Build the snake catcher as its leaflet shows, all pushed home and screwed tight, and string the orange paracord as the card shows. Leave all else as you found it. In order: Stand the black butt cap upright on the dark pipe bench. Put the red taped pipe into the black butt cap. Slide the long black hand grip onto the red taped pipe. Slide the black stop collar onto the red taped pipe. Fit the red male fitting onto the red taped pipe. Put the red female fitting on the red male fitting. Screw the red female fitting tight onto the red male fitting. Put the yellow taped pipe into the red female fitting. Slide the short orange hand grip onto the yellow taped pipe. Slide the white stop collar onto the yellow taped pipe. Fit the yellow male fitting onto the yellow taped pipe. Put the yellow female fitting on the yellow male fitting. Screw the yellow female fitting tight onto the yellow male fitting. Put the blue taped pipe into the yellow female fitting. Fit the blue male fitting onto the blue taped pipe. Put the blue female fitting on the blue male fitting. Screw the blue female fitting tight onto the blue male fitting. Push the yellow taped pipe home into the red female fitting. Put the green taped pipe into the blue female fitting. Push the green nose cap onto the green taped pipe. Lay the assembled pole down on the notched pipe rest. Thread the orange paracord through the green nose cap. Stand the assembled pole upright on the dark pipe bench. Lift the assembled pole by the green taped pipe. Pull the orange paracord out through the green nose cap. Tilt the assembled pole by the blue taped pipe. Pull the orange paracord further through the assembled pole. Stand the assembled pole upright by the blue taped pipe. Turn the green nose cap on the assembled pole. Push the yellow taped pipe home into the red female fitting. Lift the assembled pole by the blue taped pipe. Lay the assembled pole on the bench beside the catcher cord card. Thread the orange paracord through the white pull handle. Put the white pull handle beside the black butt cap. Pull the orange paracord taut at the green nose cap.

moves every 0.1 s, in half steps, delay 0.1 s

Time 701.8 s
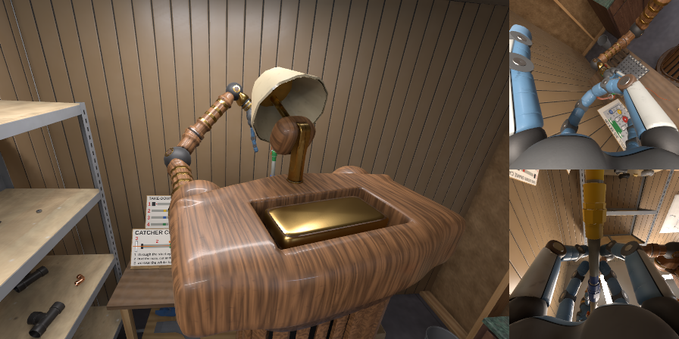C523 R533663542403500477516429431030t500475678i525500678m500524678r476499678e622707465 L530573544574567499499500400000t500508665i631500669m500492665r369500669e425591483

R473496488502500495500 L452500482500494500500
R466498487501502493500 L443500480500492500500
R460500485502502490500 L430502476500490500500e442512469
R458500484504502489500 L422508473500488500500
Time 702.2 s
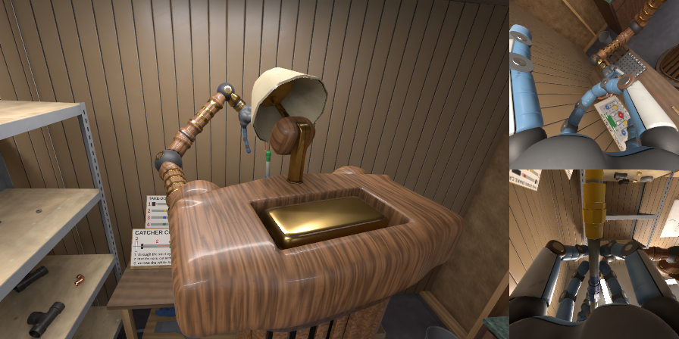C523 R526663540403505478512429430030t500475678i525500678m500524678r476499678e623707467 L519574541574567504506500400000t500508665i631500669m500492665r369500669e416594479

R451500483503502488500 L412510469500488500500
R445504481505502487500 L405514468500486500500
R444504481505502487500e498490521 L401516470500486500500e431528448
R444506481505504487500e501488522 L400520468498486501500e433526442
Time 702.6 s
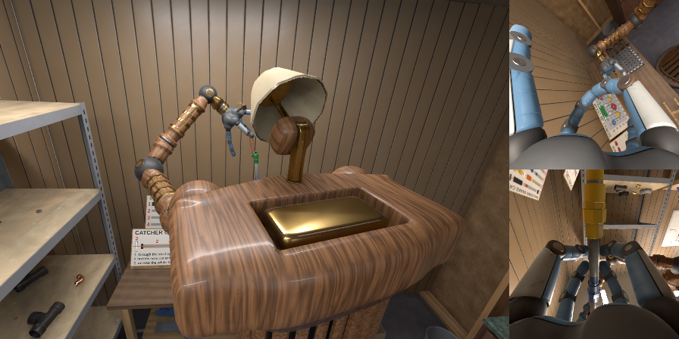C523 R515664537403515479505431428030t500475678i525500678m500524678r476499678e621706469 L499577536574566513517501401000t500508665i631500669m500492665r369500669e400599469

R445508479504504485500 L400522468498486501500t500495496i499500501m500507495r501500501e437530443
R445510479504504485500 L403522469498484501500m500506495
R446510482505506487500 L403524469498484501500i498500501m500507495
R446512482505506487500 L404528471500486500500i499500500
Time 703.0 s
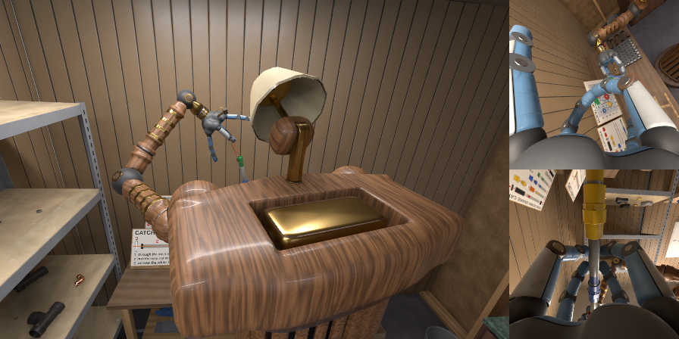C523 R502667534405526482496433426030t500475678i525500678m500525679r475500678e621704473 L477582530572566522529500404000t500508665i631500669m500492665r370500669e385606456

R446514482507504486500 L406530472500486500500m500506496e452534436
R446516482507504486500 L408532471499484503500i501500499
R448518482505506487500t501509496i488493494m493488494e488484527 L410536470499484503500
R450518481505506487500t501509496e485480526 L413538471498486501500r499500499
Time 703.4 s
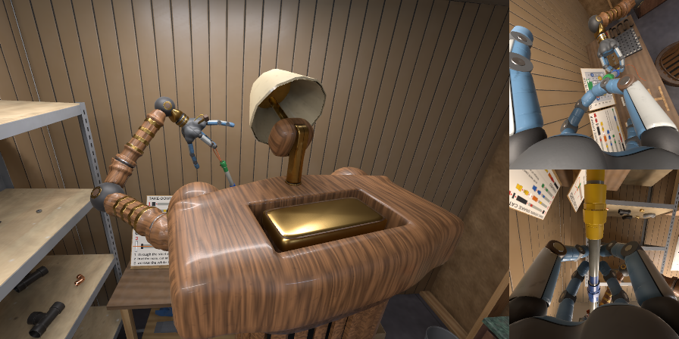C523 R490671531408536487486437423029t500476678i525500678m500525679r475500678e618703479 L455589525568566530540500409000t500508665i630500669m500492665r370500669e373615440

R451518483507504486500t501509496 L413540471498486501500i501500500
R451520483507504486500t501509495 L413544471498484501500
R451522484505506487500t501509495 L413546473500484500500i501500500
R451524483505504487500t501509495 L416548474501484502500e483544437
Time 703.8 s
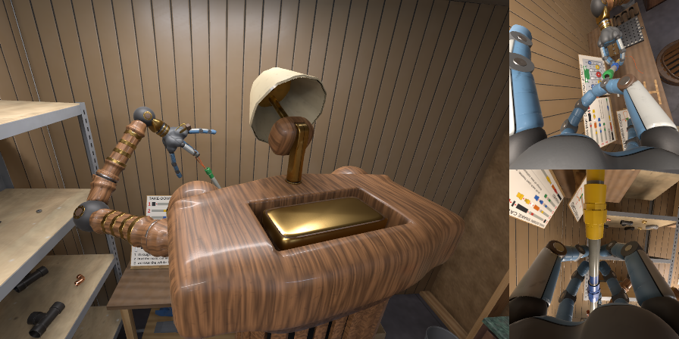C523 R478676527412547491477442421029t500476678i525500678m500525679r475500678e614700484 L435599519565566538551499414000t500508665i631500669m500492665r369500669e367625425

R451524484507504486500t501509496 L421550474499484503500e487538440
R453526484507504486500t501509496 L421552474499484503500i501500499e491542441
R455528483505504487500t501509496 L423556475498484501500e495548441
R458528484505504487500t501509495 L425558474498484501500e500548445
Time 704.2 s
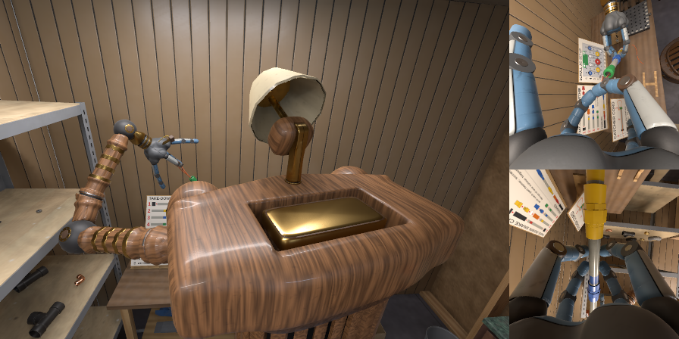C523 R467683524417556495470449420030t500476678i525500678m500525679r475500678e608697491 L416611515559566546561500421000t500508665i632500669m500492665r369500669e363636411

R459530486505502487500t501509495 L426560476499484503500i499500500e503548448
R459532486505502487500t501509495 L428562477501484502500e506546449
R459532486505502487500t501509496 L431562478500484500500i499500501m500507495
R461532487505502487500t501509496 L433562477498484501500i498500501r502500501
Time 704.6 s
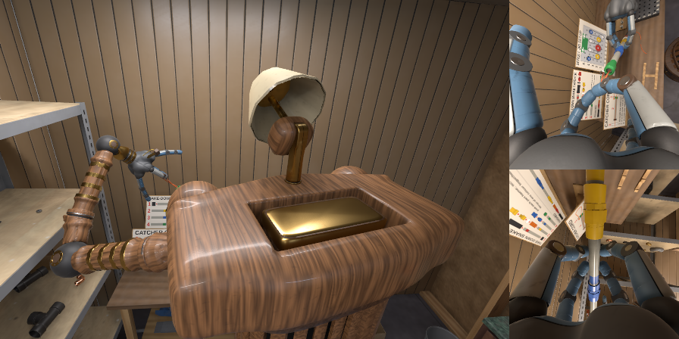C523 R456690522424565499463455419029t500476678i525500678m500525679r475500678e600694497 L398625510554566553570500429000t500508665i631500669m500492665r369500669e364647397

R466530489506500489500t501509496 L440560479499486503500t500494495i496500502m500508494r504500503
R471526489504500489500t501509495 L451556483499488503500i494500503r506500504
R477522488503502492500t501509495 L459548486499488503500i494500503r506500504
R481520491503500492500t501509495 L466540487499490503500i495500503r506500503e509522476
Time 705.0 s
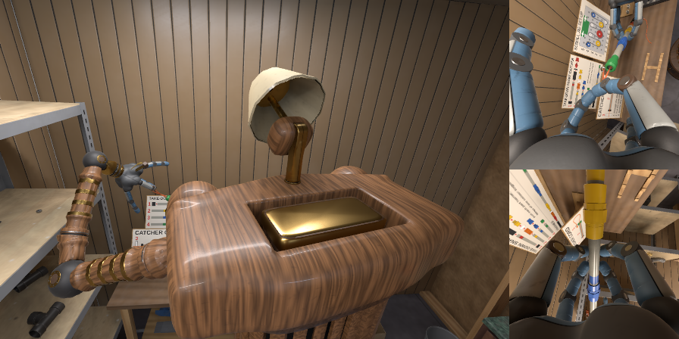C523 R448698519430571501459461417029t500476678i525500678m500525679r475500678e592691501 L384639506548566557577499436000t500507665i627500671m500493665r373500671e367658388

R486516493502500495500t501509495m493488493 L475530489500492500500t500495496m500507495e507516482
R489510496502500495500t501509495 L481524491500494500500i501500500m500506496r499500499
R496506495t501508496 L489516494499496503500i505500498r495500497
R499502498t501508496m493488494 L496508495i506500497r493500496
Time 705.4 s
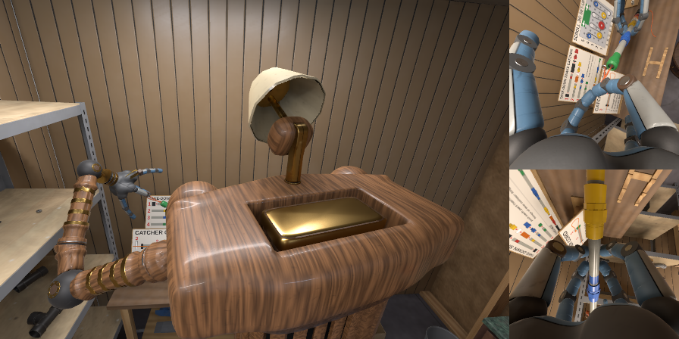C523 R445701518433575502458464417029t500476678i525500678m500524678r475499678e587689503 L378646505544567560581500441000t500507665i624500673m500492665r377500673e369662383

Rt501508496 Li505500497r494500497
Rt501509496 L504498498500498500500i503500498
Rt501509496 Lr498500499
Rt501509496 Li502500499r499500499
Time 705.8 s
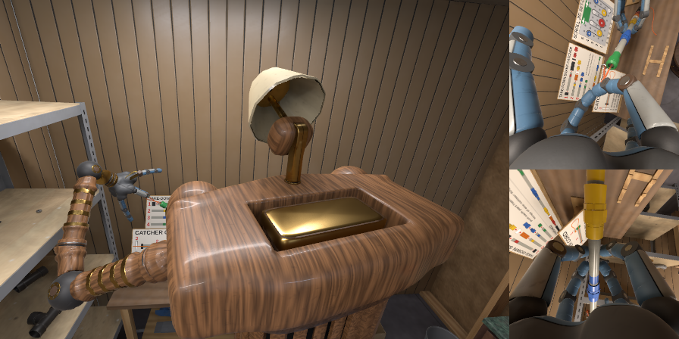C523 R444702518433575502458464417030t500476678i525500678m500525678r475500678e587689503 L377647505544567560581500442000t500507665i630500670m500492665r370500669e369663382

Rt501509496
Rt501509495
Rt501509495 L506496499
R508498499t501509495 L509496500
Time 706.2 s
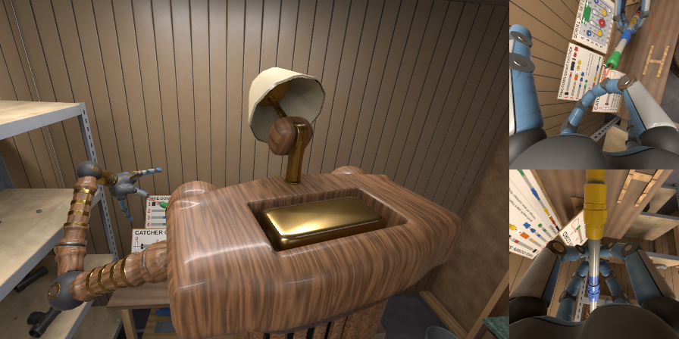C523 R444702518433575502458464417029t500476678i525500678m500525678r475500678e587689503 L377647505543567560581500442000t500507665i632500669m500492665r369500669e369663382

Rt501508496
R506496499t501508496
Rt501508496
Rt501508496
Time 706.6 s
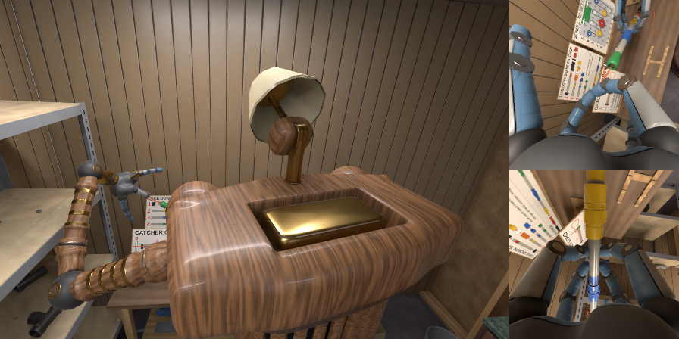C523 R445702519433575502458464417029t500476678i525500678m500525678r475500678e587690503 L378647505543567560581500442000t500507665i632500669m500492665r369500669e369663383

Rt501509496
Rt501509496 Lt500497497i501500499m500505496r499500499
Rt501509496 Lt500504498i505500496m500497497r494500496
Rt501509495 Lt500513498i511500491m500488498r489500493
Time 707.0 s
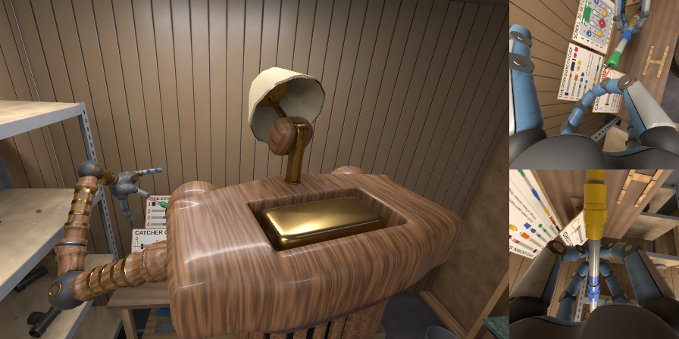C523 R445702519433575502458464417030t500476678i525500678m500525678r475500678e587689503 L378647505543567560581500442000t500508665i632500669m500492665r369500668e369663383

Rt501509495 Lt500516498i513500490m500484498r489500492
Rt501509495 L504496498i510500492m500485500r491500492
Rt501508496 Lm500491500
Rt501508496 Lr497500497
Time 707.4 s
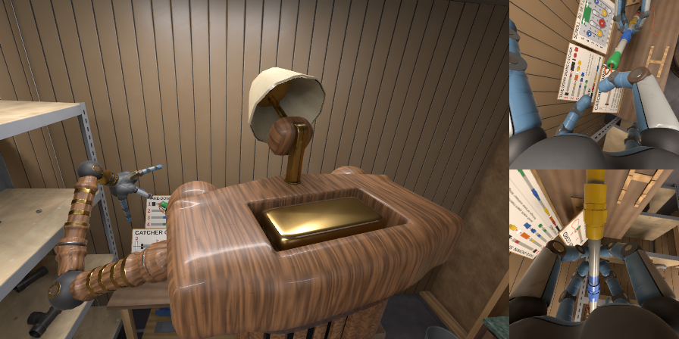C523 R445702519433575502458464417029t500476678i525500678m500525678r475500678e587689503 L378646505543567560581500442029t500524663i645500658m500476663r360500662e369663383

Rt501508496 Lm500499500r497500497
Rt501509496 Lr497500497
Rt501509496 Lr493500494
R504498498t501509496
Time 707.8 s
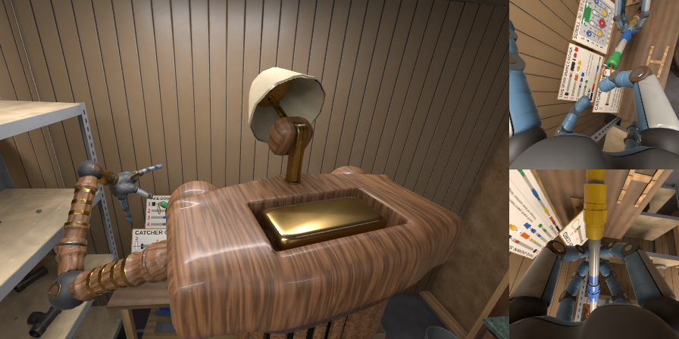C523 R445702519433575502458464417030t500476678i525500678m500525678r475499678e587689503 L378646505543567560581500442030t500525663i646500658m500475663r361500664e369663383

R501500497t501509495 Lr493500494
R497506497501500497500t501509495
R491510495502500495500t501509495
R486516493502500495500t501508496
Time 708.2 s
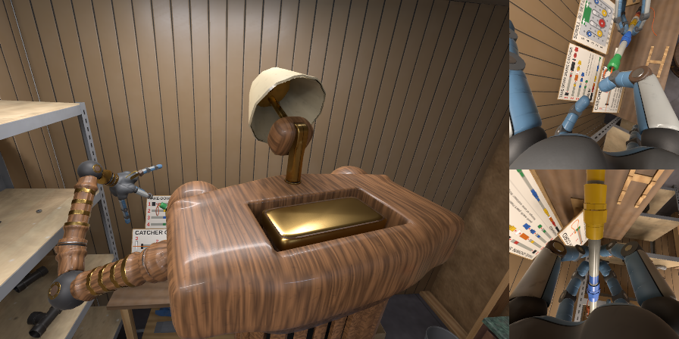C523 R444703518435576502457465417029t500476678i525500678m500525678r475500678e587689503 L378646505543567560581500442030t500525663i646500658m500475663r354500658e369663383

R482522493501500493500t501508496
R477528493502502490500t501508496
R472534491503502488500t501509496 L503498497496500502500
R468540488505500487500t501509496 L500498496494500505500
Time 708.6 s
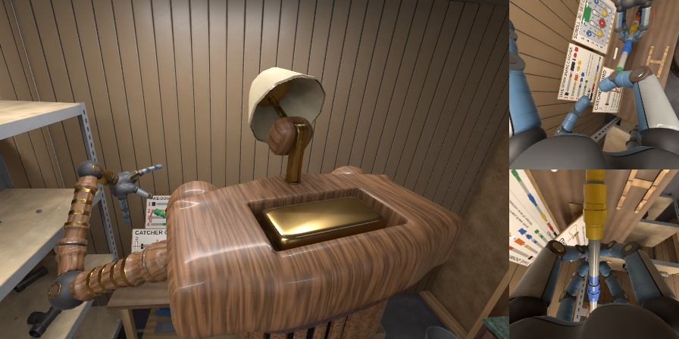C523 R439710517440580503454469416030t500476678i525500678m500525678r475500678e581688505 L378646505543567560581500442030t500525663i646500658m500475663r354500658e369663383

R468546488505500487500t501509496 L497498497491500509500
R468550488504500485500t501509495r511507495 L496498495489500509500
R471550489504500485500t501509495 L495498494485500511500
R472550491504500485500t501509495e446480507 L493500494483500512500
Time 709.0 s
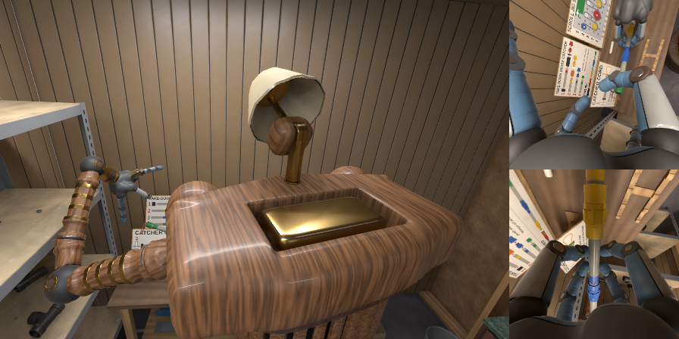C523 R431721515450586505452477415029t500476678i525500678m500525678r475500678e570685506 L376647504539574555581500442030t500525663i646500657m500475663r354500658e367658384

R474552490505500487500t501509496 L493498494482500513500
R474552492505500487500t501509496 L492498492482500513500
R476554491506500484500t501508496 L493498494482500513500e482446514
R478554490506500484500t501509495 L493500494483502512500e481438506
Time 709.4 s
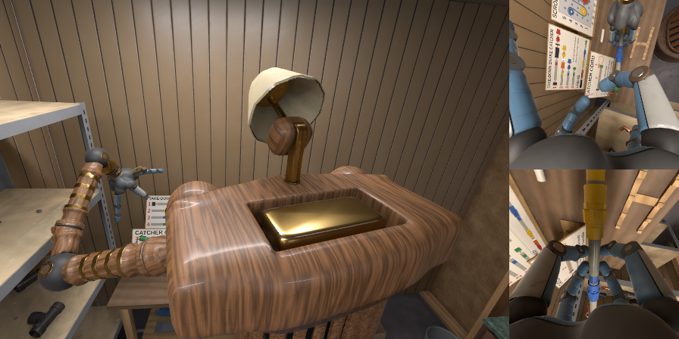C523 R425734514460591508450485415030t500476678i525500678m500525678r475500678e559682506 L373648503532584544581500442030t500525663i646500657m500475663r354500658e363649387

R480554489504500485500t501509495 L495498494485502511500e484440503
R481554491505500487500t501509495 L498498495489500509500e489454505
R483556492505500487500t501509496 L498498496492500508500
R486558493504500485500t501508496i488492494 L501498497495500504500
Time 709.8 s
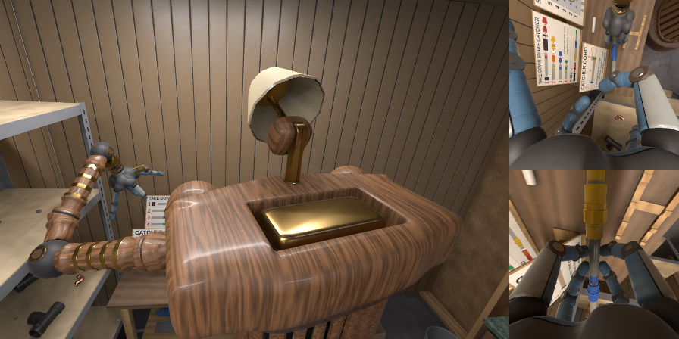C523 R420748512471595511449494414029t500476678i525501678m500525678r475500678e546679504 L371648502525590534581500441030t500525663i646500657m500475663r354500658e360637387

R487558495504502485500t501508496
R489556494505502487500t501509495
R491552495505500487500t501509495
R494548496506500489500t501509495
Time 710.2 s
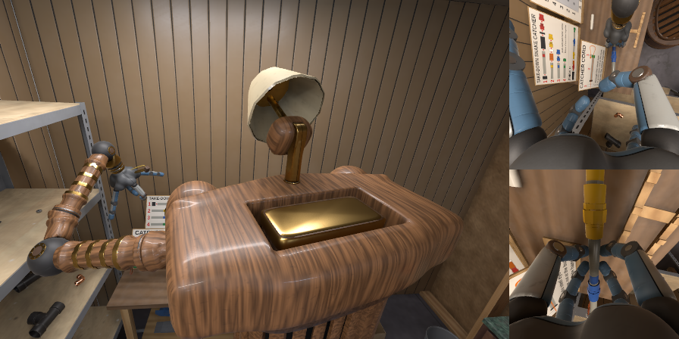C523 R416762512483598513448503415030t500476678i525500678m500525678r475500678e534678499 L371648502524591533581500441030t500525663i646500657m500475663r354500658e360635387

R496540495504500489500t501509496
R498534496503500492500t501509496
R499524498504500494500
R501518497502500495500
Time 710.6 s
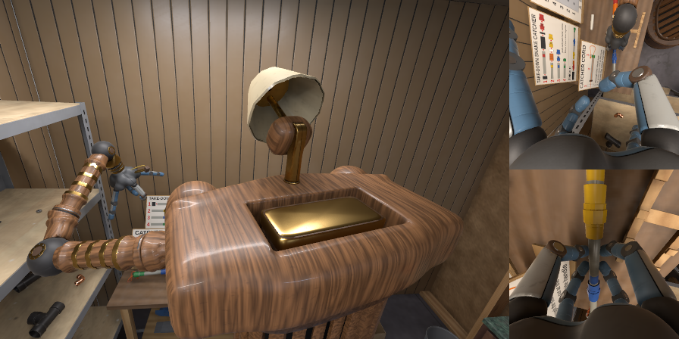C523 R415771511491598516449509415030t500476678i525500678m500525678r475500678e524677493 L371648502524591533581500441030t500525663i646500657m500475663r354500658e360635387

R501510497
R504504498502500499500
hold
hold
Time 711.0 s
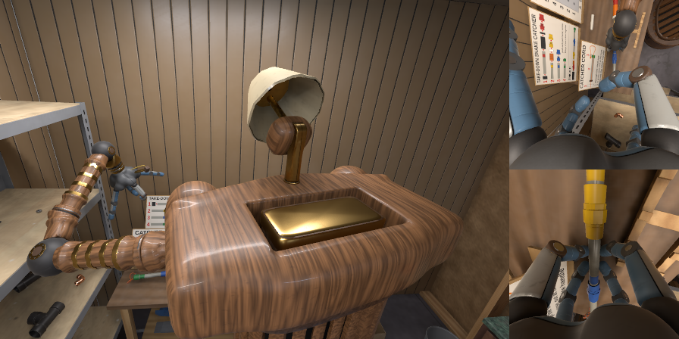C523 R415774511493598517449511415030t500476678i525500678m500525678r475500678e521676490 L371648502524591533581500441030t500525663i646500657m500475663r354500658e360635387

hold
Lt500501501m500499501
Lt500514510m500486510
Lt500536518m500457520
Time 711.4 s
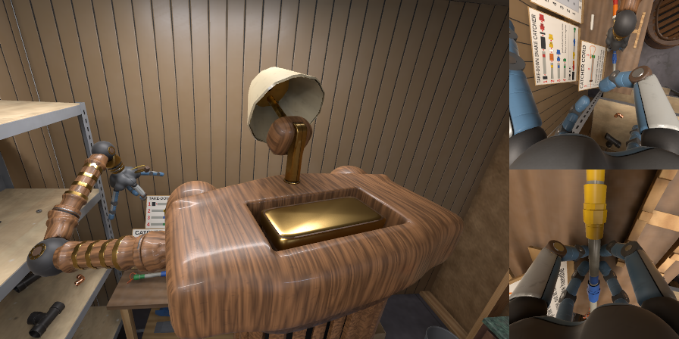C523 R415774511493598517449511415030t500476678i525500678m500525678r475500678e521676490 L371648502524591533581500441031t500525663i646500657m500474663r354500658e360635387

Lt500565517m500437517
Lt500567507m500430506
Lt500545499m500452497
Lt500524496
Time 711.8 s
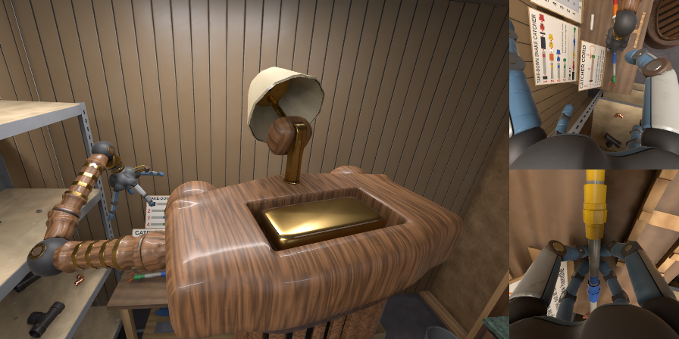C523 R415774511493598517449511415030t500476678i525500678m500525678r475500678e521676490 L371648502524591533581500441170t500595682i646500657m500406683r354500658e360635387

hold
hold
hold
hold
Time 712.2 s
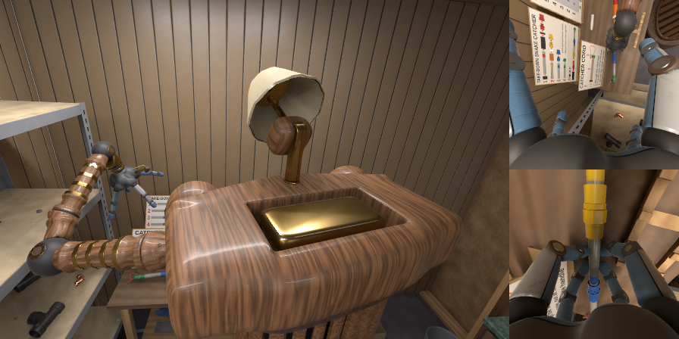C523 R415774511493598517449511415030t500476678i525500678m500525678r475500678e521676490 L371648502524591533581500441195t500610679i646500657m500391679r354500658e360635387

hold
R505498498 Lt500492500m500505500
R508498499 Lt500488500m500511500
R512498501 Lt500489500m500512500
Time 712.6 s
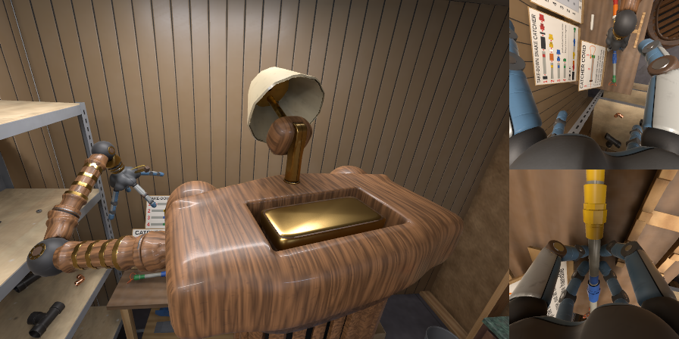C523 R415774511493598517449511415030t500476678i525500678m500525678r475500678e521676490 L371648502524591533581500441192t500606679i646500657m500394679r354500658e360635387

R512498501 Lt500492500m500511500
R514498502 Lt500494500m500511500
R516498502 Lt500495500m500511500
R516500502499500498500 Lt500495500m500511500
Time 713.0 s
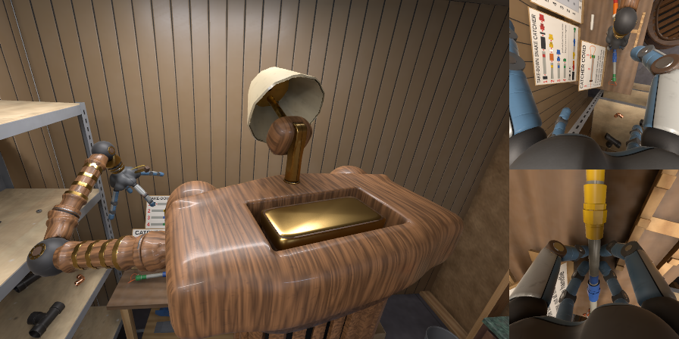C523 R418775512493598517449511415030t500476678i525500678m500525678r475500678e523677491 L371648502524591533581500441165t500594679i646500657m500409679r354500658e360635387

R513502501 Lt500493500m500511500
R509502500e489492500 Lt500492500m500511500
R506502499502500499500 Lt500492500m500511500
R504500500 Lt500492500m500511500
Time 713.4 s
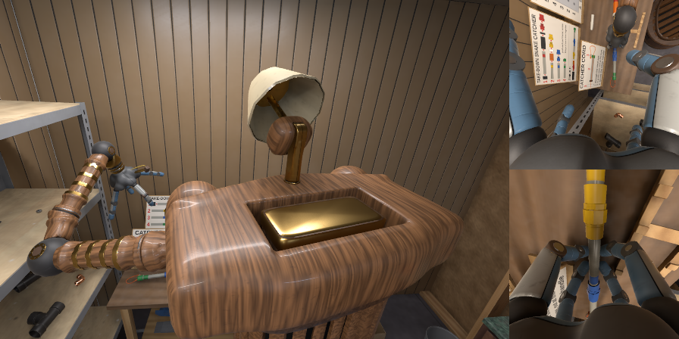C523 R419776512494598517449511415029t500476678i525500678m500525678r475500678e525678492 L371648502524591533581500441144t500586679i646500657m500422679r354500658e360635387

R504500498499500498500 Lt500492500m500512500
R504500498 Lt500492500m500512500
Lt500492500m500512500
Lt500492500m500512500
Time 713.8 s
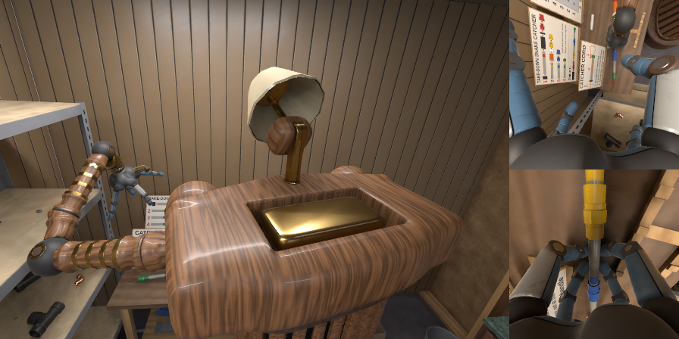C523 R420776512495598517449512415029t500476678i525500678m500525678r475500678e524677492 L371648502524591533581500441120t500576679i646500657m500436679r354500658e360635387

Lt500491500m500512500
Lt500489500m500513500
Lt500488500m500513500
Lt500487500m500513500
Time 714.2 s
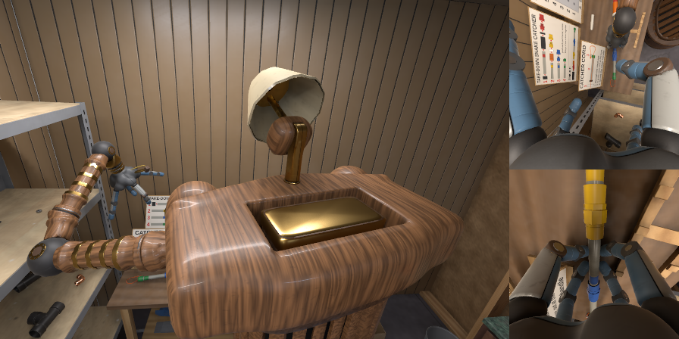C523 R420776512495598517449512415029t500476678i525500678m500525678r475500678e524677492 L371648502524591533581500441094t500564679i646500657m500450679r354500658e360635387

Lt500487499m500513499
Lt500487499m500513499
Lt500487500m500513500
Lt500488500m500505500
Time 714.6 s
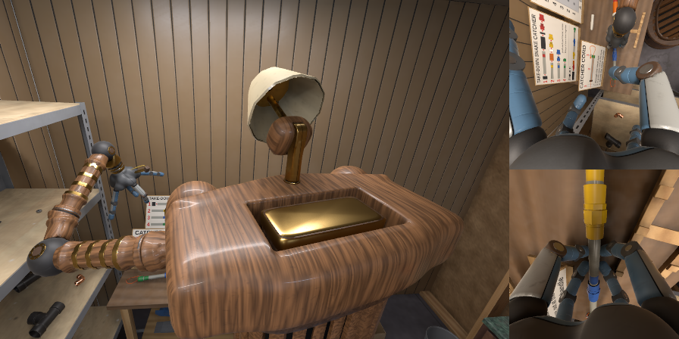C523 R420776512495598517449512415029t500476678i525500678m500525678r475500678e524677492 L371648502524591533581500441063t500548679i646500657m500465679r354500658e360635387

Rt501509496i489492495r512508494 Lt500488500m500505500
Rt501509496m493489495 Lt500487500
Rt501509496 Lt500499499m500503499
Rt501508495m493488494 Lt500497498i495500504m500508497r503500502
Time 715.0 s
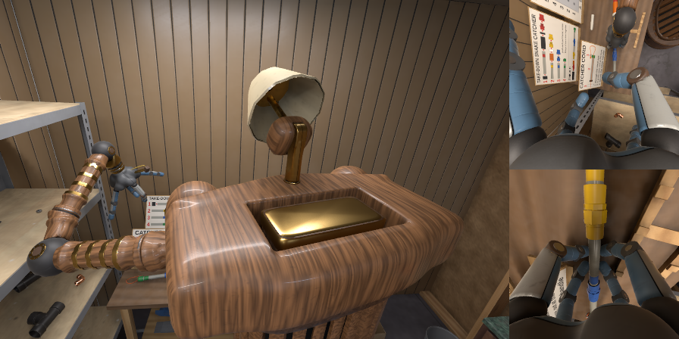C523 R420776512495598517449512415029t500476678i525500678m500525679r475500678e524677492 L371648502524591533581500441041t500532679i646500657m500471679r354500658e360635387

Lt500505501i494500505m500499501r504500504
Lt500516505i496500504m500483506r503500502
Lt500540508i501500500m500458509r499500499
Rt501508496i488493494 Lt500558503i504500497m500437504r497500497
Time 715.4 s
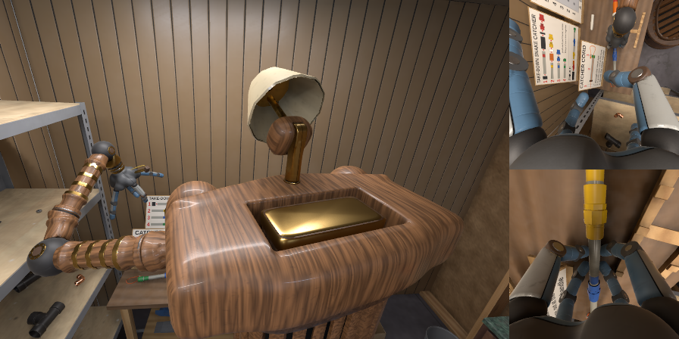C523 R420776512495598517449512415030t500476677i525500678m500525679r476500678e524677492 L371648502524591533581500441058t500543682i642500661m500465682r358500661e360635387

Lt500552498i504500497m500441498
Lt500534495m500459495
Lt500519495m500473493
Rt501508496
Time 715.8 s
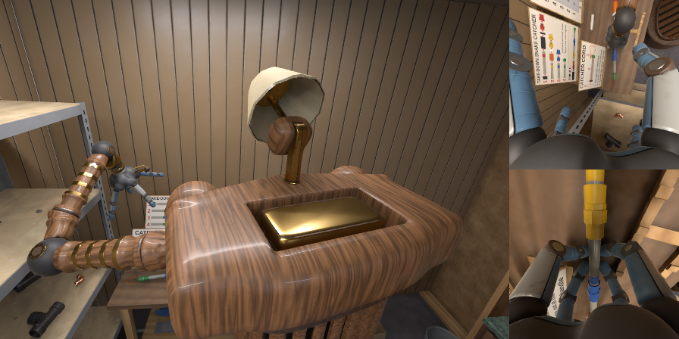C523 R420776512495598517449512415030t500476677i525501678m500525679r476500678e524677492 L371648502524591533581500441181t500602682i645500659m500401683r355500658e360635387

Rt501508496 Lt500506498
Rt501508497 Lt500504499
Rt501508497
R504496498t501508496 Lt500491500m500504500
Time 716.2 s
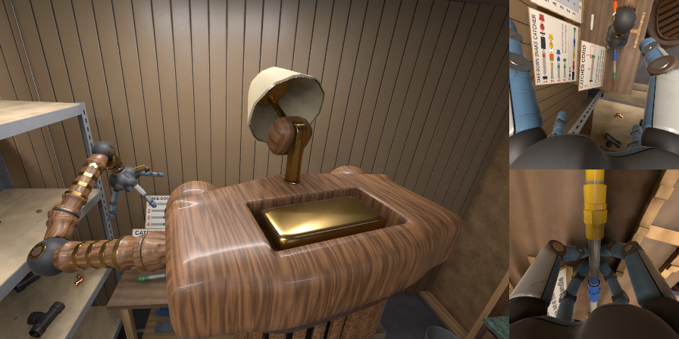C523 R420776512495598517449512415030t500476677i525500678m500525679r476500678e524677492 L371648502524591533581500441195t500611679i645500659m500391679r354500658e360635387

R504494498t501508496 Lt500486500m500509500
R504492498501500502500 Lm500512500
R504488498t501507496 Lt500492499m500511499
R505484498499500503500t501507496 Lt500494500m500511500
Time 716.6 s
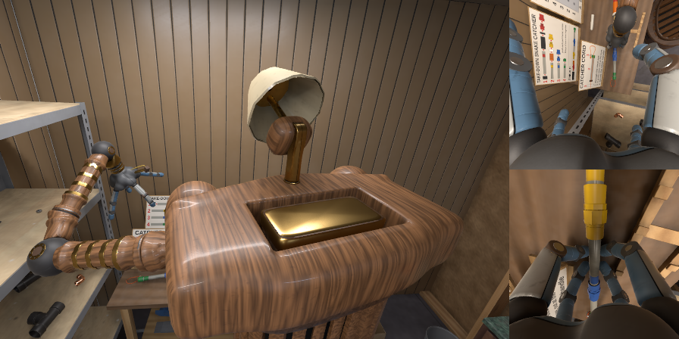C523 R420776512494598517449512415029t500476678i525501678m500525679r476500678e524677492 L371648502524591533581500441177t500598679i645500659m500401679r354500658e360635387

R506480499498500505500t501508496 Lt500495500m500511500
R507476501499500507500t501508496 Lt500495500m500512500
R506472499499500507500t501508496 Lt500494500m500512500
R506468499498500505500t501508496 Lt500493500m500512500
